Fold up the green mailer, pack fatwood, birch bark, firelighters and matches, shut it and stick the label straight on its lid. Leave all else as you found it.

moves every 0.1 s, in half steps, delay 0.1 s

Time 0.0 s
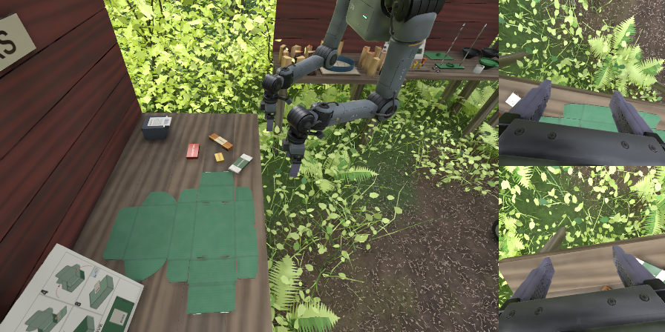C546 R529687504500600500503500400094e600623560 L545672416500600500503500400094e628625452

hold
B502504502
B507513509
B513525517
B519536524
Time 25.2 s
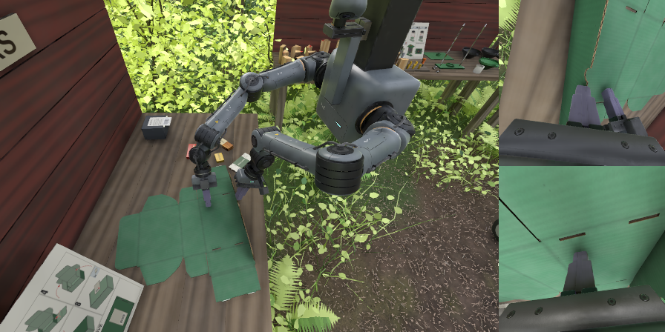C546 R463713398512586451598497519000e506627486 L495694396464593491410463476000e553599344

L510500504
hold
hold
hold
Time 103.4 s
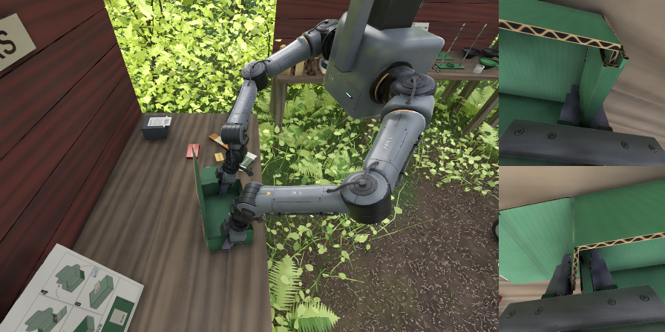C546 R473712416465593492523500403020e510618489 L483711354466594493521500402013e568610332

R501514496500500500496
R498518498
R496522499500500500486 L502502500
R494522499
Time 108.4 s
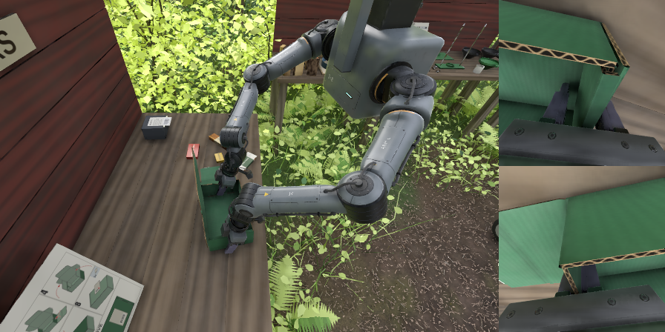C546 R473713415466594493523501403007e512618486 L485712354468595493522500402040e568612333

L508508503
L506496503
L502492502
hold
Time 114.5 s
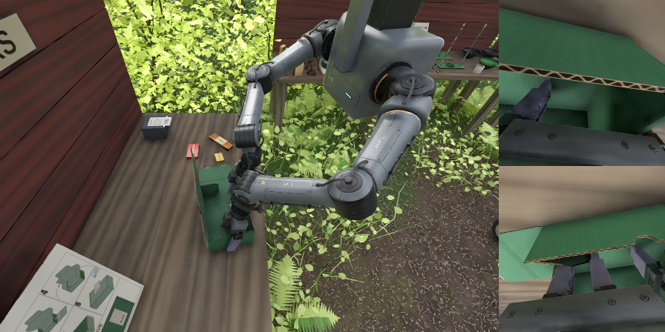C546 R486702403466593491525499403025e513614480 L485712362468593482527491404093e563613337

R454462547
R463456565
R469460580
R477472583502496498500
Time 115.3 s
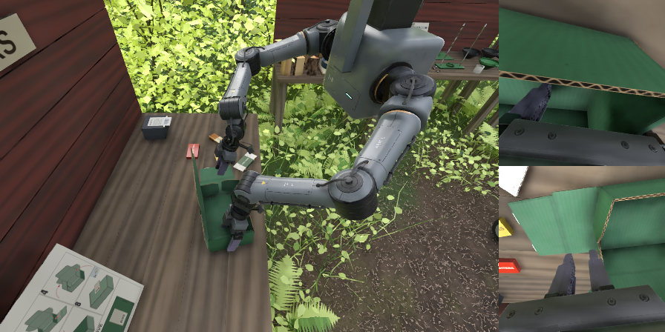C546 R473690428468594490535502406025e502607507 L485712362468593482527491404093e563613337

R495510532507466495500
R495510530509466495495
R496512528509466495500
R496512526507466495500
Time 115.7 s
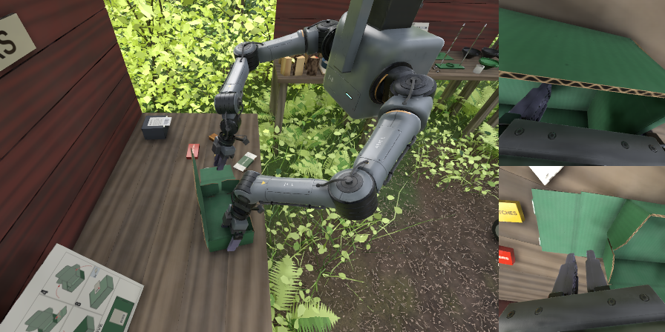C546 R471692433474596488558505419018e501605512 L485712362468593482527491404093e563613337

R496512528507466495500
R496512528509464495495
R496512528509464495500
R496510528509466495500e497486506
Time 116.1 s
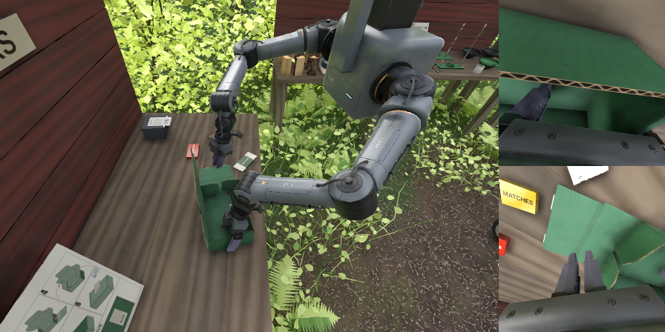C546 R470695439481597487578507438013e500604516 L485712362468593482527491404093e563613337

R496512528509466495500e498488502
R496510528507466495497e497490504
R498512528507466495500
R496512528509466495500
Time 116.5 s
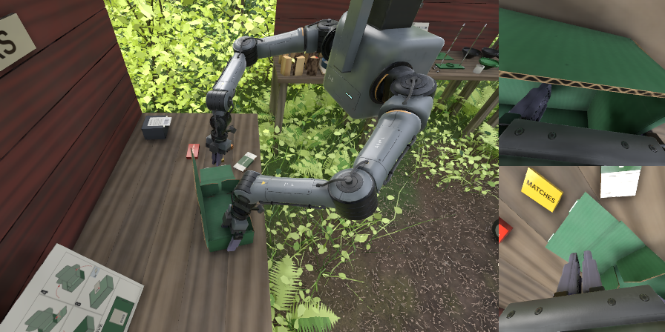C546 R468697444488599489592507461010e500602517 L485712362468593482527491404093e563613337

R496510528509466495500
R495510530509466495500
R495512530507464495500
R496512528507464495496
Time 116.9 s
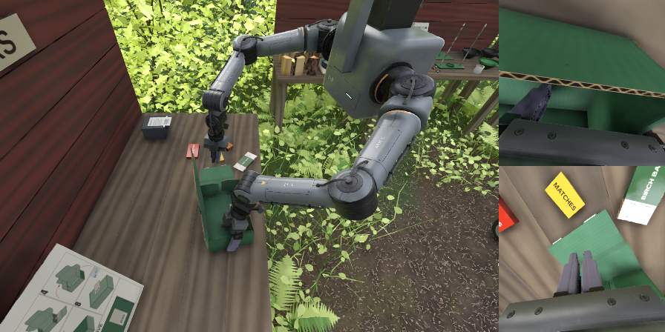C546 R467699449494600493599505487010e500600516 L485712362468593482527491404093e563613337

R496510528509466495500
R495510530509466495490
R495510530509466495500
R498508524507474497500
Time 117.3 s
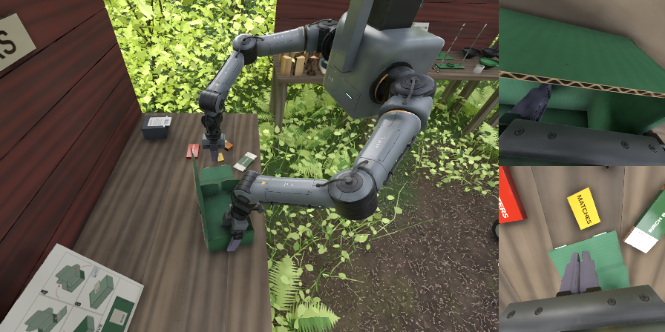C546 R465701455499600498599501515000e500599513 L485712362468593482527491404093e563613337

R500504512502488498500
hold
hold
hold
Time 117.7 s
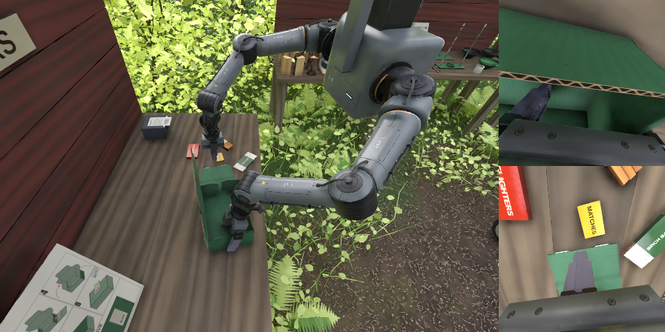C546 R465702457500600499597500523000e500599513 L485712362468593482527491404093e563613337

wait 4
R501502504
R499502504
hold
hold
hold
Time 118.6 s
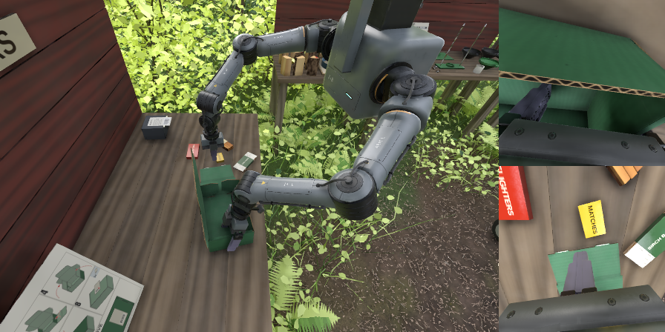C546 R465702456500600499597500523000e500599513 L485712362468593482527491404093e563613337

R508496499498514500510
R511494492494528499509e497498508
R509496495496520497500e499498504
hold
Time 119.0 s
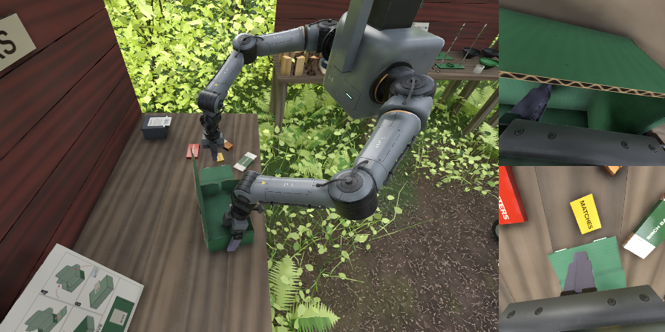C546 R466701455501600497599500511000e500599514 L485712362468593482527491404093e563613337

hold
hold
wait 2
R507498497496516499509
R511494492494532499517
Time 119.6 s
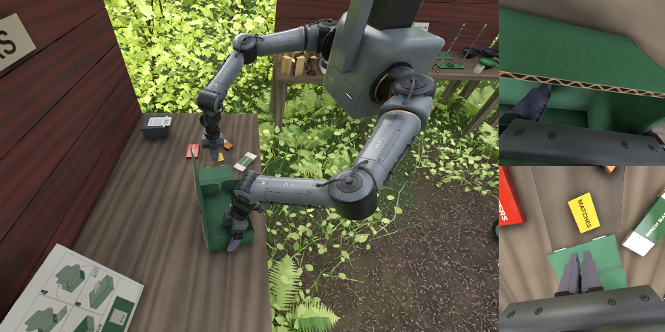C546 R466701454501600496600499509008e500599515 L485712362468593482527491404093e563613337

R514492490494536497500
R516492488492534497526
R514492490492534497500
R512492490492536497522
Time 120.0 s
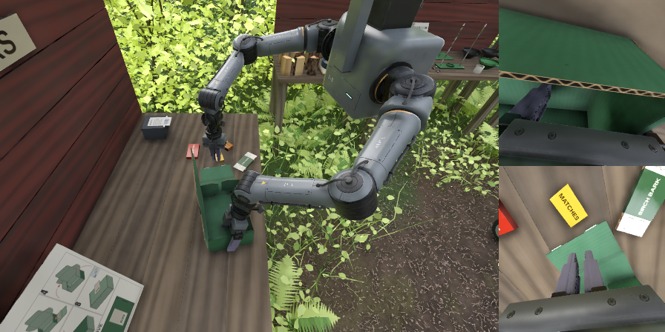C546 R469699451501600490598497482027e500602519 L485712362468593482527491404093e563613337

R512492488492536499500
R514492488492534497508
R512492488492534497500
R512492488492534497509e502504514
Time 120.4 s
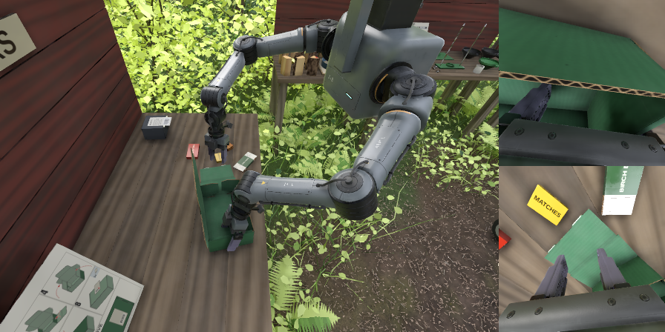C546 R471697448499599484590494456050e500604522 L485712362468593482527491404093e563613337

R514492490492534497500
R512492490492536497508
R512492488492536497500
R512492490494534499508
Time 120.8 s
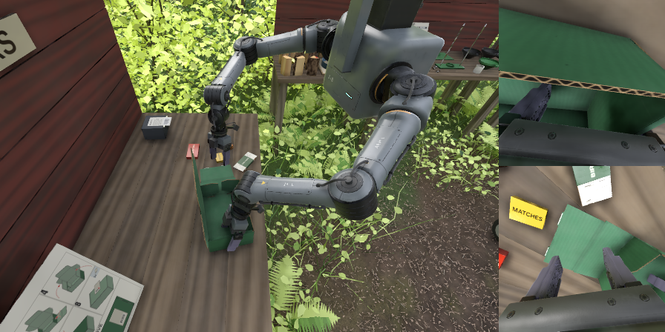C546 R473695444496598479574488434067e501606525 L485712362468593482527491404093e563613337

R511494492494534499500
R512494490492534497508
R512496490492532497500
R514500490492532497507
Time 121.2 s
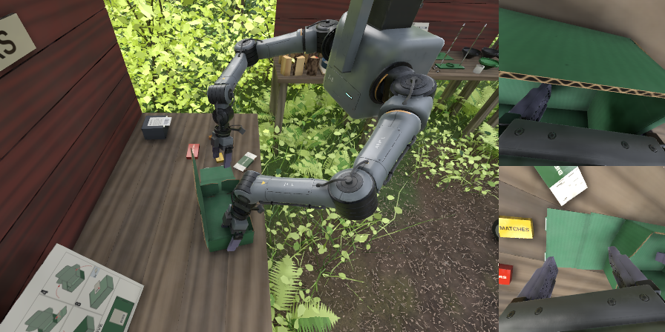C546 R475693441492596475554483417083e502609527 L485712362468593482527491404093e563613337

R513506492494532497500
R513512492494528499504e504512501
R513530496494522499500e506518501
R512548498496516499500e509528497
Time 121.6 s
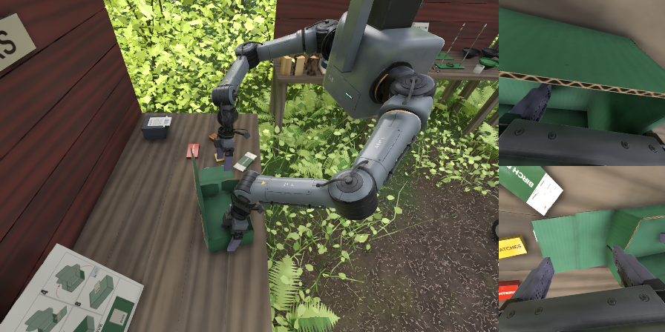C546 R477694438487595473533478408094e503612527 L485712362468593482527491404093e563613337

R508556489500508500500
R498550473
R487528453502500500500
R485502439504502501500
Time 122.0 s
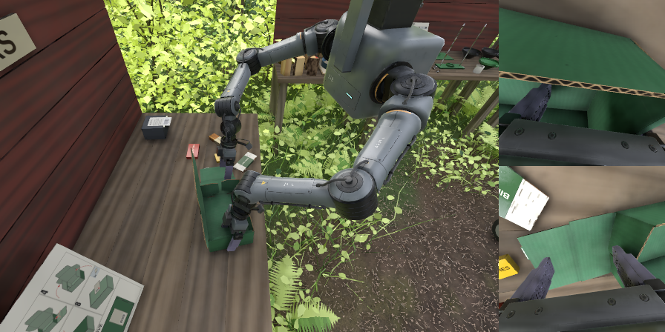C546 R477705433486595473528478407094e504618519 L485712362468593482527491404093e563613337

R510494435
R541498444
R558500465e505504470
R557500483
